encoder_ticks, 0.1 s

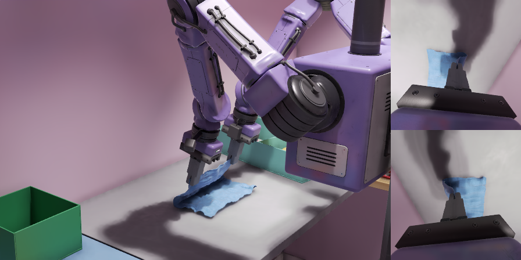R joints 136 8 29 120 -68 -32 -2, 451 -105 89, 24 2 -97, -97 -8 -24, 2. L joints 135 7 33 120 -70 -39 16, 434 91 88, 23 3 -97, 97 9 24, 2. Torso joints 756. Base. Camera -424 1126 625, 61 -74 -29, -77 -64 2
3598,2142,2372,3409,1274,1685,2020,2,3578,2133,2425,3418,1257,1599,2228,2,756,0,0,2048

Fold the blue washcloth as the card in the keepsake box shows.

3628,2049,2333,3501,949,1780,2366,0,3601,2041,2405,3495,1040,1666,2490,0,757,0,0,2048
